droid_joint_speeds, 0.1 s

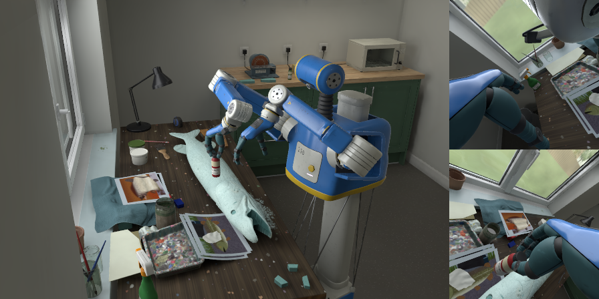R joints 117 49 -86 103 99 -115 141, 502 -103 383, 0 0 -100, 34 -94 0, 17, tips 15 30 124, 22 62 125, 4 62 125. L joints 102 68 -55 118 89 -98 73, 482 113 457, 0 0 -100, -100 0 0, 96, tips 15 12 123, 21 -106 124, 4 -106 125. Torso joints 570. Base. Camera 1214 1187 1072, -46 -79 -41, -86 50 0

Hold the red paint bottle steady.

[0.00, -0.02, 0.00, -0.02, 0.00, -0.01, 0.01, 0.98, 0.000, 0.000, 0.000, 0.000, 0.000, 0.000, 0.000, 0.000, 0.000, -0.01, 0.03, 0.01, 0.01, 0.00, 0.01, -0.01, 0.00, 0.000, 0.000, 0.000, 0.000, 0.000, 0.000, 0.000, 0.000, 0.000, 0.000, 0.000, 0.000, 0.00]
